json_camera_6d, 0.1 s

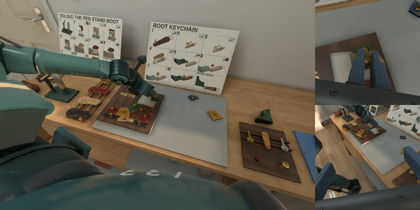R 354 76 108, -67 -23 71, 69 -55 47, 110. L -27 -62 628, 46 21 86, 69 53 -49, 10. Base. Head 32 47. Camera 504, 0 -68 -73
{"right": {"position": [0.354, 0.076, 0.108], "rotation": [-0.278, -0.803, -0.527, 0.692, -0.548, 0.470], "gripper": 0.110}, "left": {"position": [-0.027, -0.062, 0.628], "rotation": [0.560, -0.823, -0.097, 0.691, 0.528, -0.493], "gripper": 0.010}, "base": [0.000, 0.000, 0.000], "head": [0.561, 0.823]}

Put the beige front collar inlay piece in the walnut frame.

{"right": {"position": [0.354, 0.076, 0.108], "rotation": [-0.278, -0.803, -0.527, 0.692, -0.548, 0.470], "gripper": 0.110}, "left": {"position": [-0.051, -0.069, 0.648], "rotation": [0.583, -0.804, -0.121, 0.659, 0.554, -0.508], "gripper": 0.000}, "base": [0.000, 0.000, 0.000], "head": [0.561, 0.823]}
